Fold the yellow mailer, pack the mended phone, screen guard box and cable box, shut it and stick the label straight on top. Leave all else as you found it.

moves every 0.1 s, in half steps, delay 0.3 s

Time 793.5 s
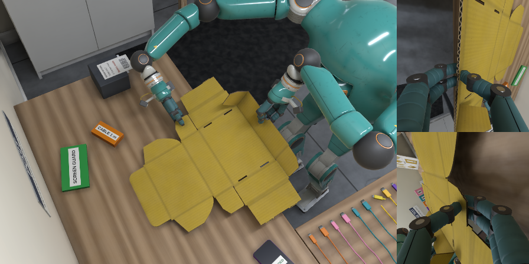C557 R490782444555554436493579561000t500490644i512506646m488505646e511739533 L554759429459588477423453456000t500502643i512488645m488488645e609711376

R498496500503502508500 L502500500
R498492498504502516500 L502502500
R497488496505502521500 L502508500500498500500
R499488492506502525500 L502514500
R502488488507500531500 L504520499
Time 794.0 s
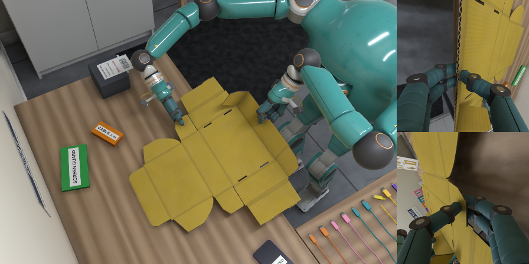C557 R490781444553556436490578562000t500491644i512506646m488505646e511738534 L554759429459588477423453456000t500502643i512488645m488488645e609711376

R506488485508500537500 L506528499502498498500
R509490480509502543500 L506536497503498495500
R513492478507502547500i500478488m500482490 L503542495503496493500
R520496475508500553500 L501550494504496489500e499526494
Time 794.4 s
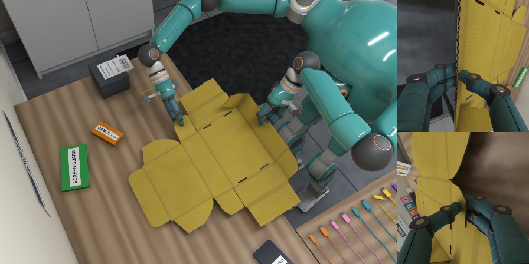C557 R489779442539569439475571565000t500491644i512506646m488504645e510732537 L554763429460588476424453455000t500502643i512488645m488488645e608713376

R526498474507500558500 L499552492508496487500e501524496
R535502474507500558500 L497552490510496484500
R543504475507500558500 L494552489511496482500
R545512479506504554500e503466469 L492548487513496482500
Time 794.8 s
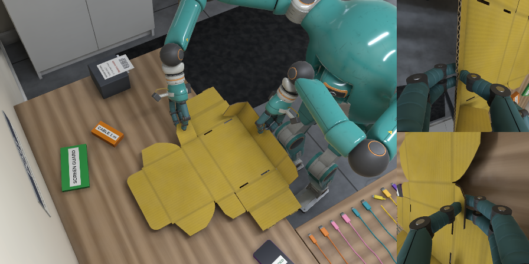C557 R492778437510582444452553570000t500491644i512506646m488503645e511722540 L555773428466592479422460452000t500502643i512488645m488487645e608718375

R546512483504506550500 L488538488513496482500
R546514485503510546500i500478487m500484492 L486530488513496482500
R547514487504514542500 L484522488515498479500
R543512489505514534500 L482512489515498479500
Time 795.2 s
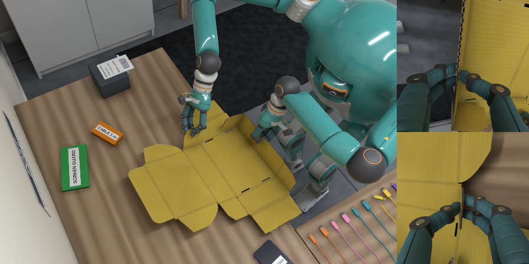C557 R500780432475582448436526573000t500490645i512506646m488503644e512713536 L554784425480597486419476446000t500501643i512488645m488486645e609725374

R538514494508514523500t500527484i500480489m500484493 L482508487513500482500
R531520501506512515500 L482508487511500482500
R527522506504508512500 L482510489510500484500
R526524508501504508500e504512471 L484510488506498489500
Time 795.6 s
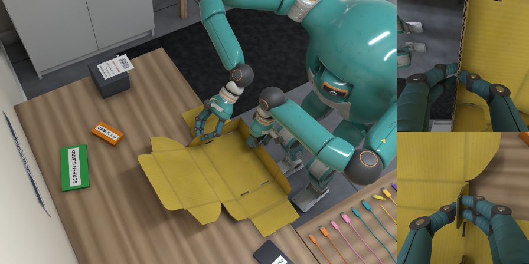C557 R508781430450573453438508578000t500490645i512504645m488503644e512714523 L552788424494600496418493444000t500501643i512488645m488486645e608729374

R522524511499502504500e503504481 L486512490503498493500t500481486
R520528511499500504500t500528483i500482491e502508486 L486512488502498498500
R518532511499498504500 L484512488
R518536509500498502500
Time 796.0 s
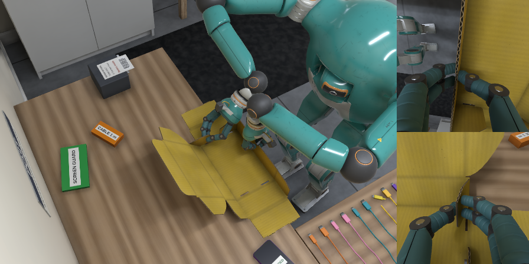C557 R513783431438566458444501583000t500489645i512504644m488503645e513716515 L550788422507600505418508444000t500499642i512485645m488484645e606730376

R515536508500498502500 L487510492
R511534508500498502500
R509530507500498502500
R507526505 L491510493
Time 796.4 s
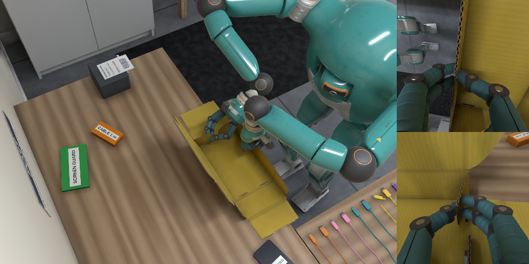C557 R516786433435561455444501583000t500490645i512505644m488503646e513719513 L549788422508599506418510444000t500498641i512485645m488484645e605731377

R507526503504498499500
R504524501504498499500
hold
hold
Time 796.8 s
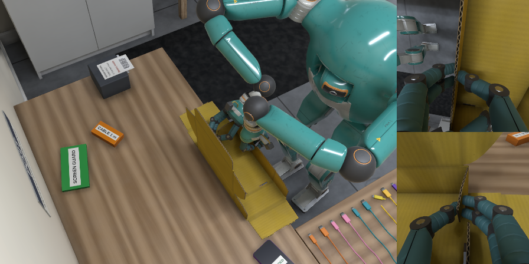C557 R518789434433557453444501583000t500490645i512505644m488503646e513722511 L549788421508600506418510444000t500498641i512485645m488484645e605731377

hold
R500516500504500499500
R500520500501500504500
R500522500499498506500
R500522500499498506500
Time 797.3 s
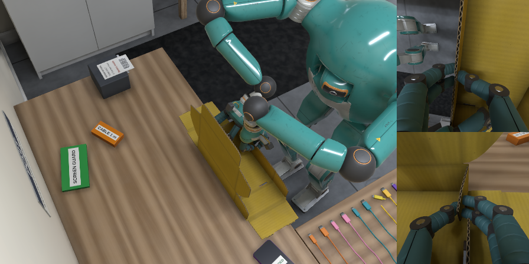C557 R518790434432556453443501582000t500490645i512505644m488503646e513724511 L549788421508600506418510444000t500498641i512485645m488484645e605731377

R500524500501500506500m500481489
R498524500
hold
hold
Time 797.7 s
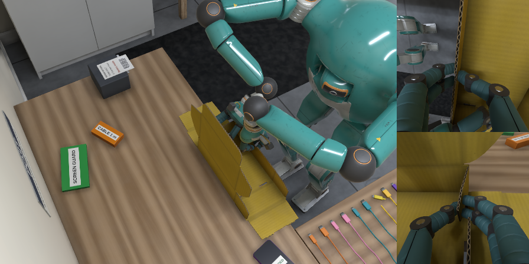C557 R518790434430552451443501582000t500490645i512506644m488503646e513726510 L549788421508600506418510444000t500498641i512485645m488484645e605731377

hold
R498522500502500502500
R498520500504500499500
R498520500504500499500
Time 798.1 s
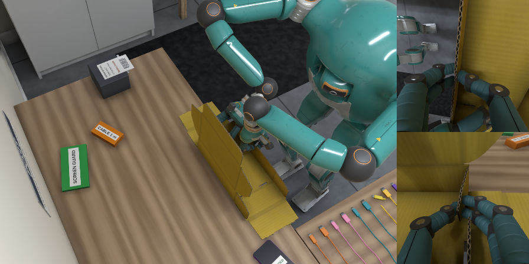C557 R519790434430552452444501583000t500490645i512506644m488503646e513726510 L549788421508600506418510444000t500498641i512485645m488484645e605731377

R500520500504498499500
hold
R500522500502500500500
hold
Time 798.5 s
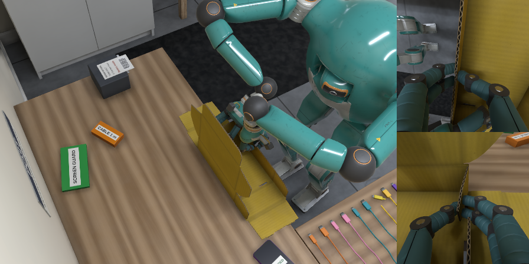C557 R518790434431554452444501583000t500490645i512506644m488503646e513725510 L549788421508600506418510444000t500498641i512485645m488484645e605731377

hold
Lt500487492i500514495m500515495
L493508495t500496498i500504499m500504499
R498522500 Lt500501500i500499500m500499500
L493506495t500502500i500498500m500498500
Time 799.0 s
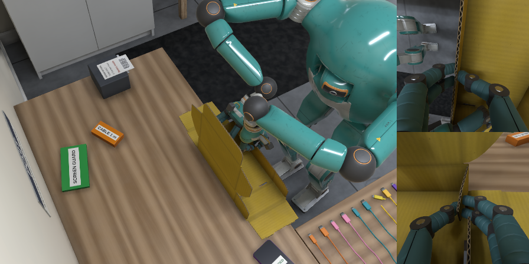C557 R518790434431554452444501583000t500490645i512506644m488503646e513725510 L549788421508600506418510444000t500499642i512485645m488484645e605731377

Lt500504500i500498500m500498500
L495500497t500506501i500497500m500497500
L497498496t500523503i500487501m500487501
L498492498t500531503i500475500m500475500
L498474498t500535502i500470500m500470500
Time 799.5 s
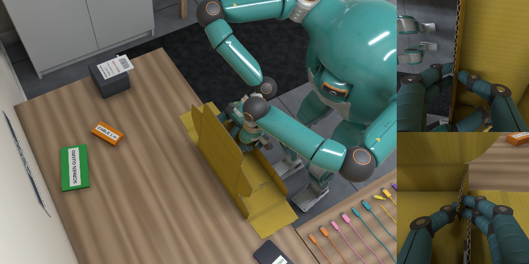C557 R518790434431555452444501583000t500490645i512505644m488503646e513725510 L548788421507600505418509443004t500501642i512481645m488479645e605731377

L500456498t500533501i500471500m500471500
L501442494t500530500i500473500m500476500
L508438489504500501500t500530500i500478501m500476500
L527446465511502508500t500526500m500484500
